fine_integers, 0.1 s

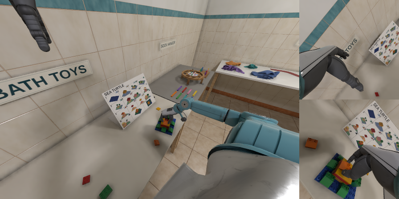R 399 -440 67, 1 0 -100, 88 47 0, 14, tips 16 26 124, 16 67 125, 7 45 63. L 471 -31 598, 0 0 -100, -100 0 0, 96, tips 15 12 123, 21 -106 124, 4 -106 125. Base. Camera 109 -54 634, 61 -50 -62, -63 -77 0
39867,-44046,6668,16073,26920,-6,1438,1558,2648,12405,1622,6652,12497,666,4520,6312,47059,-3100,59839,22207,-22214,32,9600,1519,1197,12310,2118,-10568,12423,409,-10622,12529,0,0,0

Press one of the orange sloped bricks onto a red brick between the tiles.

39781,-43973,6568,15994,27048,34,1415,1558,2548,12405,1672,6577,12571,668,4530,6314,47196,-3202,59832,22208,-22213,14,9600,1519,1197,12310,2118,-10568,12423,409,-10622,12529,2,0,-1
